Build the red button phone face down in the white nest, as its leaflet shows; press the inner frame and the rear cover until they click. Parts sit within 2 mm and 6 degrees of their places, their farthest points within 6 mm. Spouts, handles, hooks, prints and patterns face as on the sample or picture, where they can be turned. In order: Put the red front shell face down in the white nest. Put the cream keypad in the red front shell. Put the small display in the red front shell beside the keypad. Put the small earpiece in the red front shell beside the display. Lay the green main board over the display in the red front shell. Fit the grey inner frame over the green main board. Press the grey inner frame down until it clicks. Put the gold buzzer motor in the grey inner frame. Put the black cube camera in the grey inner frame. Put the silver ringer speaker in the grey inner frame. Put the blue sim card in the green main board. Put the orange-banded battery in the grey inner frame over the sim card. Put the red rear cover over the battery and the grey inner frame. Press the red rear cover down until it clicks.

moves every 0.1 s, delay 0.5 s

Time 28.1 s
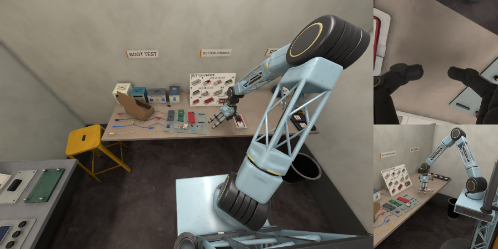C552 R575693409498600499409497460040t500467658i530625657m500530661r470625657e588534338

R443501497500486500500
R443501497500486501500
R443501497500485501500
R444502497500485500500
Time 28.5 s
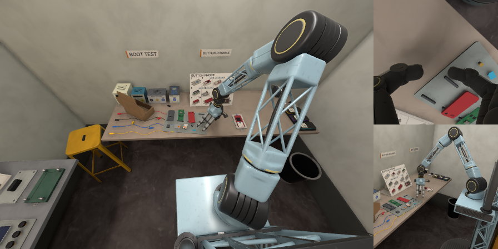C552 R549693408498600499420498440040t500467658i530625657m500530661r470625657e578532342

R443503497500485500500
R443504497500486500500
R444505497500486500500
R445507497500485500500
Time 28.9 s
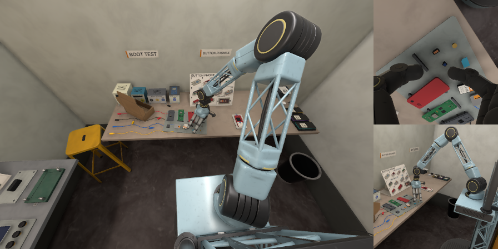C552 R525693407499600499434498425040t500467658i530625657m500530661r470625657e567533346

R448510497501485500500
R458511498501487501500
R470510498500491501500
R483507500500494501500
